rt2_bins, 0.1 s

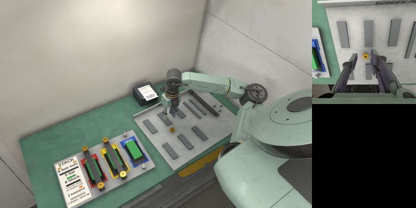R 656 -21 115, 0 1 -100, 0 -100 -1, 36. Base. Camera 62 479 1021, 56 -39 -73, -53 -84 4

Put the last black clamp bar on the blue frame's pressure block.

0 132 109 128 128 128 128 178 128 128 128
